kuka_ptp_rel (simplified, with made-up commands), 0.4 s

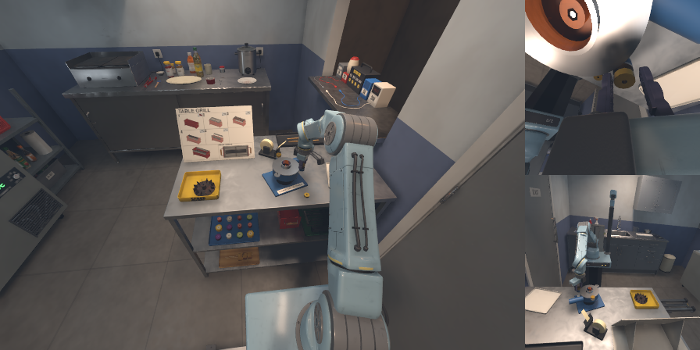R joints 13 51 12 76 -29 64 -67, 677 -75 983, 1 0 -100, 77 -64 0, 34. Torso joints 591. Base. Head -6 44. Camera 22 177 1582, 71 -7 -70, -10 -100 0

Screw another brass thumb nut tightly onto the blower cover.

PTP_REL {A1 6.54, A2 1.15, A3 9.91, A4 0.41, A5 -9.74, A6 1.68, A7 -41.78}
